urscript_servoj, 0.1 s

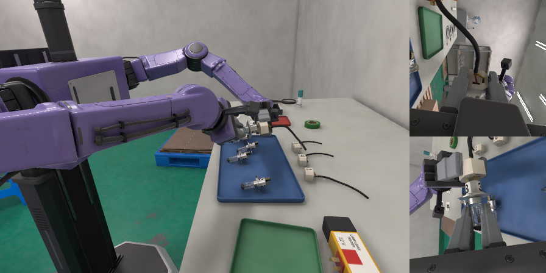R joints 101 50 77 114 94 30 44, 521 -4 155, 32 77 -54, 27 -63 -73, 15. L joints 105 31 44 78 69 -71 -28, 590 25 159, 6 -100 5, -11 5 99, 29. Torso joints 660. Camera 571 -573 382, -22 90 -38, 97 21 -7
servoj([1.7573, 0.8678, 1.3462, 1.9893, 1.6476, 0.5282, 0.7606]) # right
rq_move(214) # right
servoj([1.8261, 0.5340, 0.7741, 1.3636, 1.2127, -1.2375, -0.4809]) # left
rq_move(175) # left
set_torso([0.660])

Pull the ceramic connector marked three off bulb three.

servoj([1.7598, 0.8733, 1.3437, 1.9988, 1.6465, 0.5339, 0.7610]) # right
rq_move(254) # right
servoj([1.8347, 0.5608, 0.7761, 1.4069, 1.2331, -1.1659, -0.5402]) # left
rq_move(251) # left
